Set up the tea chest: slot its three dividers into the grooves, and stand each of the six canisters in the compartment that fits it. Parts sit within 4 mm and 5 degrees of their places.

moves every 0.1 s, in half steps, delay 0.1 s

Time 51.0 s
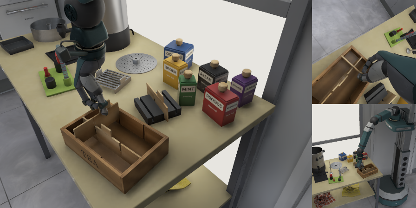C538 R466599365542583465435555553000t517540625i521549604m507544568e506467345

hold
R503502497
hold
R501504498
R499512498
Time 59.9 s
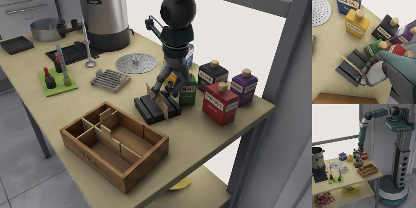C538 R501604386445580476571560535000t516538624i520550607m506544568e525460366

Rt502517494
Rt503519493
R500502500t503517494
hold
Rt502515495
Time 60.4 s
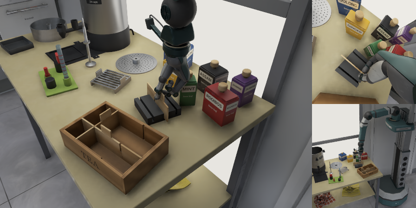C538 R501604386445580476571561535000t515542623i519552607m506544568e525459367

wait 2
R500494500500500500500
R502482501
R502466501
R504454501
R504450501500494500500
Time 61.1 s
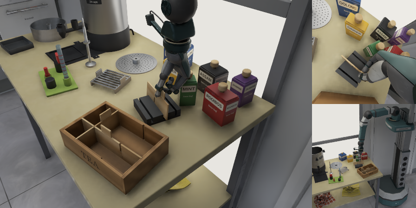C538 R502599386445580476571561535000t515543623i519553608m506544568e526453367

R502452501500484500500
R499460498500472500500
R495468494499464498500
R495474488499460498500
R493476483500460500500
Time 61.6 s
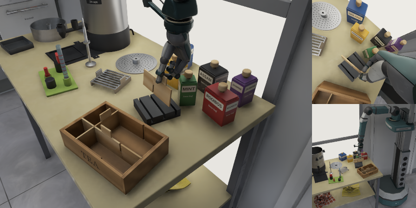C538 R502588385451580465563560549000t515543623i519553608m506544568e526444366

R490476478500460500500
R487476475498460499500
R486478471498460499500
R484480470500460500500
R483482468500460500500
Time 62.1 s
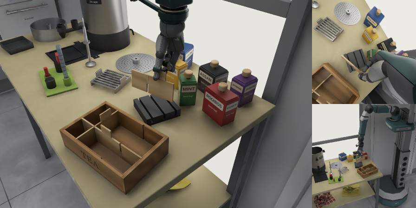C538 R499582378468580450542560568000t515543623i519553608m506544568e523438363

R481484465498460499500
R481486465498460499500
R481488465500460500500
R479488465500460500500
R479490465498460499500
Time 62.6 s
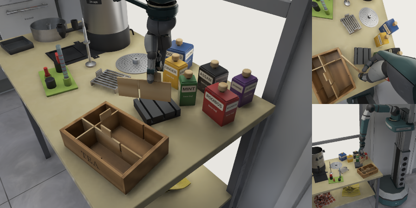C538 R495579369488580441515560579000t515543623i519553608m506544568e518435357

R479492466498460499500
R479494466500460500500
R478496468500460500500
R478500468500460500500
R480502471498460499500
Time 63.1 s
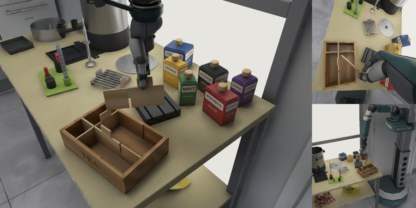C538 R491577360510580441487560579000t515543623i519553608m506544568e513434351

R481504471498460499500
R481504473500460500500
R480506475500460500500
R482510478500460500500
R484512483500462500500
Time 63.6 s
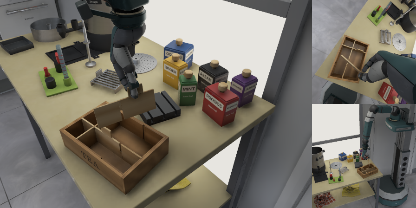C538 R486578353531579448460561568000t515543623i519553608m506544568e508436346

R485514487500462500500
R488516490498462499500
R491518495498470499500
R494520498500480500500
R498524499499490502500
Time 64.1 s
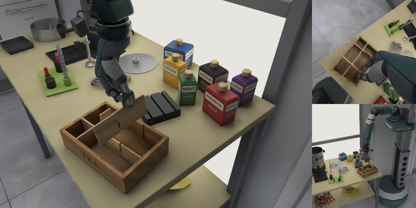C538 R484583351546579459441561553000t515543623i519553608m506544568e506441343

R500524500
R502522501500500500500
R500516500
hold
R500502500
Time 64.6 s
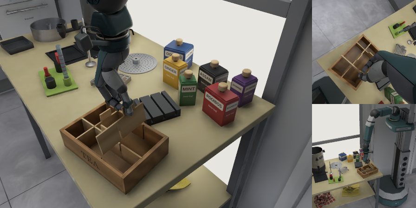C538 R484588351547579461440561551000t515543623i519553608m506544568e505446343

hold
hold
R502500499504498507500
R504502495508498515500
R506502493511496518500
R506504493510496516500
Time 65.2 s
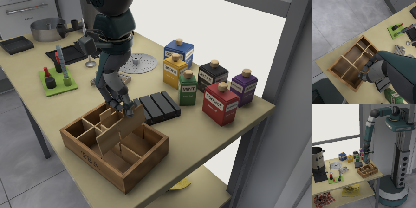C538 R484588350542583464435555553000t515543623i519553608m506544568e505444343

R503506497505498510500
R501510498
R500512500
R500512500
R504510501
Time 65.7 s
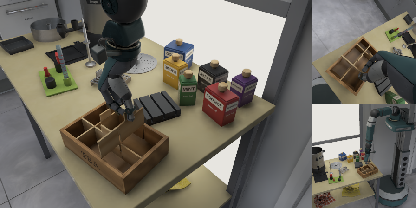C538 R484591350538587468431549554000t515543623i519553608m506544568e505446343

R503508503
R500508508500502500500
R495508511
R493508510
R495508509
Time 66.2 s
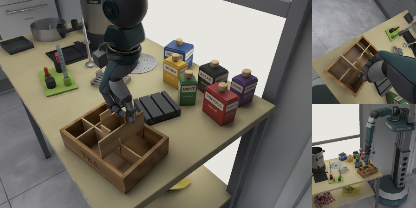C538 R484593351538587468432550554000t516542624i519553608m506544568e505448344

R494510505
R496510501
hold
Rt510514495
Rt512514494
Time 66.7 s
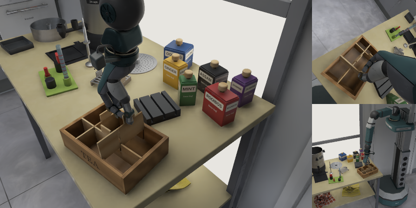C538 R483594352538587468432550554000t516541624i519552607m506544568e505449344

Rt512514494
Rt509514494
R504502495
R507504492t504514494
R505508491
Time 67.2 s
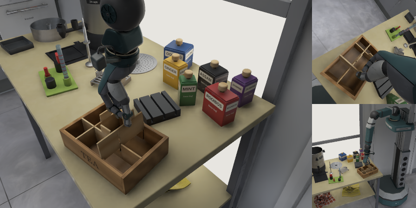C538 R484595352538587468432550554000t524541624i519552607m506544568e505449344

R500514492
R498520493
R497524497500498500500
R499520498
R501516498
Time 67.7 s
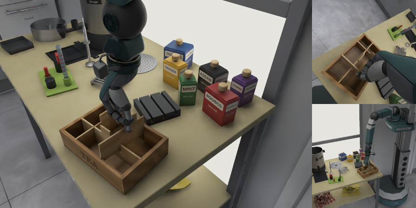C538 R484598350538587468431549553000t525541623i519552607m506544568e504453343

R502514499t501514495
R505514497
Rt500514495
Rt499513495
hold
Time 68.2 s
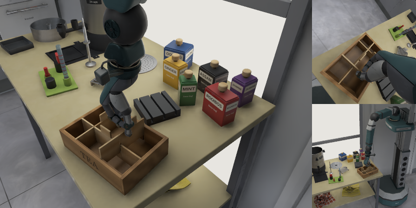C538 R484600350538587469431549553000t525542623i519553607m506544568e504454343

Rt499513495
Rt498488503i500499500
Rt500481502
Rt503480501
Rt502482499i500501500
R500500500t498482499
Rt496489500
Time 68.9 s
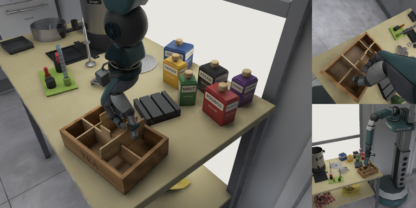C538 R484600350538587468431549553014t526519625i519552607m506544568e504455343

Rt495498500
Rt494506500
Rt494508500
Rt495506500
hold
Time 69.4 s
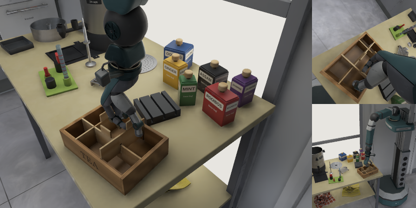C538 R484601350538587468431549553016t518517625i519553607m506544568e504455343

Rt498502500
Rt499502500
R500498500t500497499i500498501m500500506
R498488501t500490492
R494476505t500489491
R494460505t499493493
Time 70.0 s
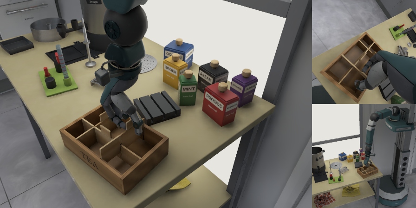C538 R484599350538587468431549553018t516515620i519551608m506543573e504453343

R499450502t499501491
R501456502496502493500t500504492
R503472505490504484500t501505493
R503486505489504482500t501505496
R501492504491502487500
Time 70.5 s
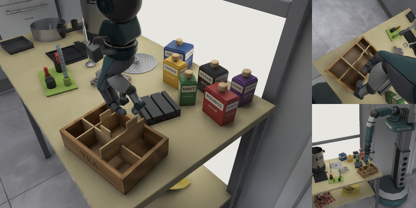C538 R484589351543583464436556552017t516515608i519551608m506543574e505446344

Rt501506499
R502500501499500498500t501506499
R500500500t501505500
Rt501505500
Rt500505500
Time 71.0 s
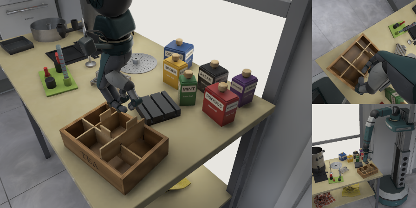C538 R484589351546580461439560551008t517524607i519551608m506543574e505446344

Rt500505500
Rt501505504
Rt501510505
Rt500509506
Rt499505506
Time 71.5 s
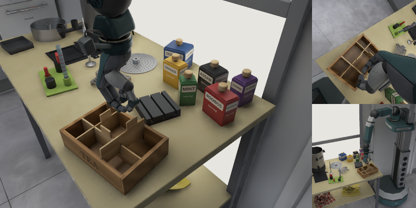C538 R484589351546580461439560551000t518534611i519551608m506543574e505446344

Rt499500506
Rt499497506
Rt499497505
Rt499497504
Rt499497503
Rt499497502
Rt499497502
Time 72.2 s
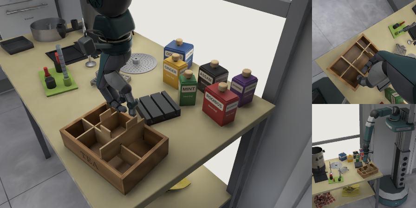C538 R484589351546580461439560551003t515529624i519551608m506543574e505446344

hold
Rt500498501
R500502500
R500514500503500505500
R499524502506500508500t500499500
R500530500504500507500
R501528498
R502524494
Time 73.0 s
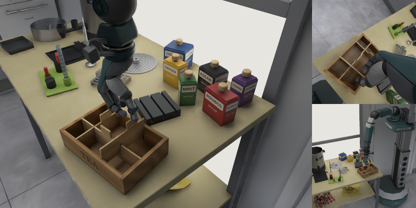C538 R484594351543583464436556553004t515528624i519551608m506543574e505451344

R505520491500498500500
R504512493
hold
hold
R500500500
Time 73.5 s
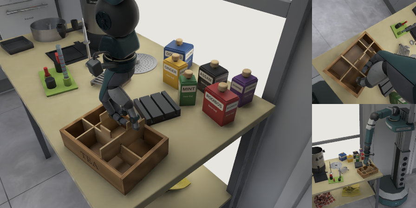C538 R484597350543583464436556552004t515528624i519551608m506543574e504453343

Rt500492500
Rt500508500
Rt501519498
hold
Rt501514498
Rt502515495
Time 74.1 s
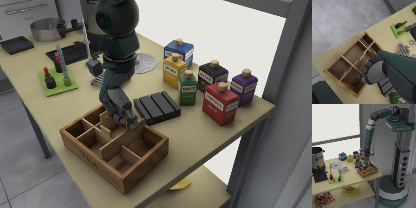C538 R484597350543583464436556552000t516540624i519552608m506543574e504453343

Rt502517494
Rt501516494
Rt503516494
hold
Rt503514494
hold
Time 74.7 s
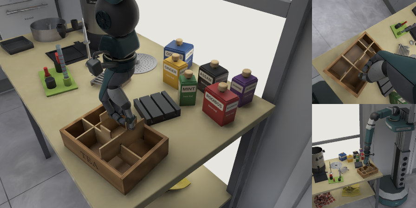C538 R484597350543583464436556552000t516543623i519554608m506544574e504453343

hold
R500506500
R498508499
R497508497
R495508496500498500500
R497506495
R500504494
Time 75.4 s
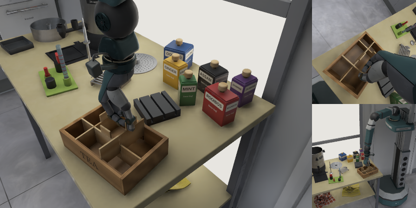C538 R484598350543583464435556552000t516543623i519554608m506544574e504454343

R502504494
R504504495
R504502499
R504502501
R503502503
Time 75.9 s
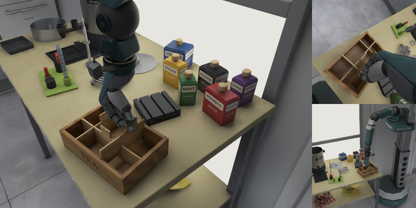C538 R484598349543583465435556552000t516543623i519554609m506544574e504454343

R501502504
R498506499
R497508497
hold
R499504498
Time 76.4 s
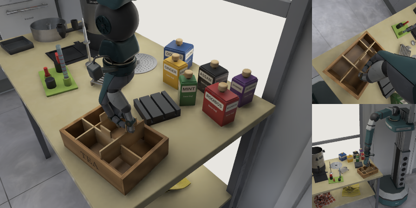C538 R484599350543583464435556552000t516543623i519554609m506544574e504455343

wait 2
R499512496
R497522495500498500500
R497526495
R499524498
R499522498
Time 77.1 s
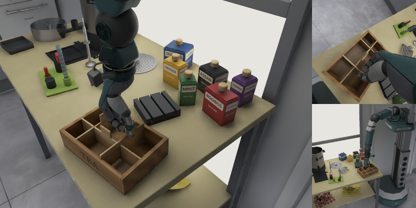C538 R484602349543583465435556551000t516543623i519555609m506544574e504459343

R499520498
R499510498
R501502498
hold
hold
